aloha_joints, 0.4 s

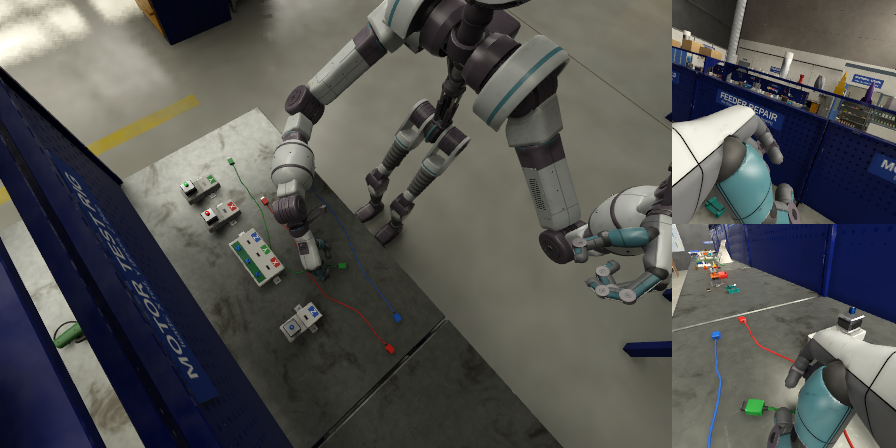R joints 59 17 -56 84 73 -59 8, 653 172 896, -40 37 -84, 68 73 -1, 17, tips 24 32 133, 26 85 135, 9 54 93. L joints 18 53 64 132 70 -93 62, 422 563 1436, 70 -43 -58, -66 -70 -27, 17, tips 24 -32 133, 26 -85 135, 9 -55 93. Torso joints 537. Base. Camera 887 359 1969, -30 -25 -92, -77 64 8
[0.321, 0.925, 1.121, 2.306, 1.229, -1.631, 1.091, 0.15, 0.024, -0.032, 0.133, 0.026, -0.085, 0.135, 0.009, -0.055, 0.093, 1.022, 0.304, -0.981, 1.465, 1.278, -1.026, 0.146, 0.14, 0.024, 0.032, 0.133, 0.026, 0.085, 0.135, 0.009, 0.054, 0.093, 0.537, 0.000, 0.000, 0.000]

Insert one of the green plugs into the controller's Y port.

[0.321, 0.925, 1.122, 2.307, 1.230, -1.631, 1.092, 0.15, 0.024, -0.031, 0.134, 0.025, -0.084, 0.135, 0.009, -0.054, 0.093, 1.050, 0.268, -0.980, 1.380, 1.388, -1.088, -0.022, 0.14, 0.025, 0.032, 0.133, 0.026, 0.085, 0.135, 0.009, 0.054, 0.092, 0.537, 0.000, 0.000, 0.000]
